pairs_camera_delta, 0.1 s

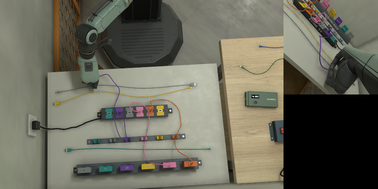R -230 -73 1448, -18 21 96, 11 97 -20, 0, tips 22 46 128, 25 66 130, 8 54 76, -14 52 67. Base. Camera 2269, 0 -20 -98

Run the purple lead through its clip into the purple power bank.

position x=+0 y=+0 z=-2 rotation rx=+0.0 ry=+0.1 rz=+0.0 grip=+1 thumb thumb_x=+1 thumb_y=+3 thumb_z=-1 index index_x=+0 index_y=-3 index_z=-2 middle middle_x=+0 middle_y=+0 middle_z=+1 ring ring_x=+0 ring_y=-1 ring_z=+1 | base forward=+0 left=+0 turn_left=+0.0
